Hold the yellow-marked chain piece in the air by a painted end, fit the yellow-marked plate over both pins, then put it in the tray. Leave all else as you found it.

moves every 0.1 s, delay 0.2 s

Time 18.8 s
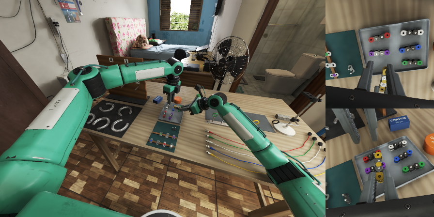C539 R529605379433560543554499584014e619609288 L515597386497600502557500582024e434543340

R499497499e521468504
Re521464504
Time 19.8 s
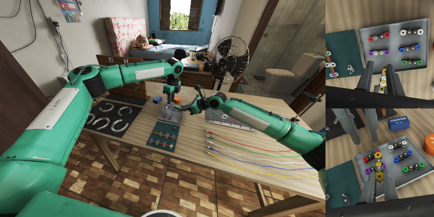C539 R529606379433560543554499584014e635573291 L515597386497600502557500582024e434543340

Re499479503
hold
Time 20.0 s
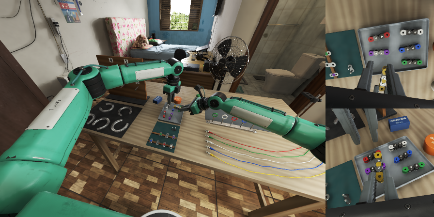C539 R529606379433560543554499584014e635565292 L515597386497600502557500582024e434543340

hold
hold
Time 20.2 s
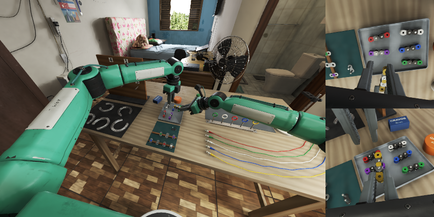C539 R529606379433560543554499584014e635563292 L515597386497600502557500582024e434543340

hold
R498501503500499500500 L490497500
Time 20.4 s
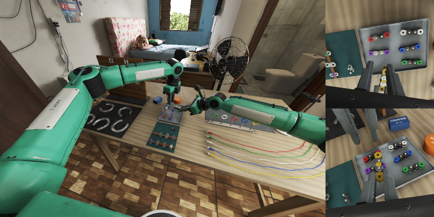C539 R529606379433560543554499584014e635564292 L515598386497600502557500582024e434543340

R497505507500498500500 L479495501
R495512514500497500500 L463492504
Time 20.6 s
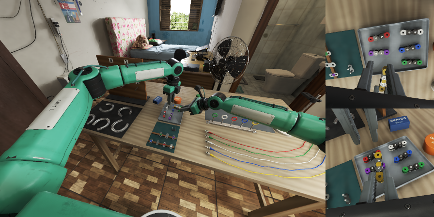C539 R529606379433560543553499585014e634564293 L515597386497600502557500582024e432543340

R495518520500496500500 L450489505
R495523518500496500500 L447488505e462497491
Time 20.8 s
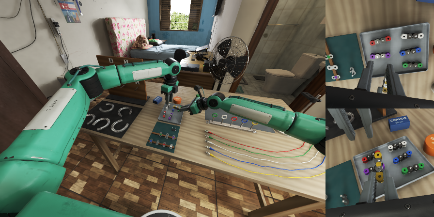C539 R528608382432560542552500586014e632567295 L509596386497600502557500582024e425543339

R496525514500497500500e484520510 L453489504e467496490
R498523507 L467492502
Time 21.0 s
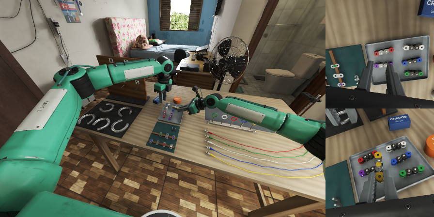C539 R527613386430560539549500587014e628572297 L497594388497600502557500582024e416542336

R500520502 L481495501
R501514499 L492498500
